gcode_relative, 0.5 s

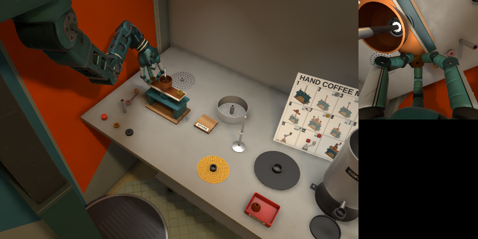R 501 166 902, 1 -10 -99, -52 85 -9, 19, tips 0 -19 151, 14 8 151, -16 9 151. Base. Camera -157 -611 1774, 48 45 -75, 67 -74 -2

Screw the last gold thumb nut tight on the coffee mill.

G91 G1 X0.0 Y0.0 Z0.0 A0.0 B0.0 C0.0 S22.0
M100 (thumb) 0.0 -37.8 24.6
M100 (index) 41.4 24.2 38.7
M100 (middle) -41.1 23.7 36.2
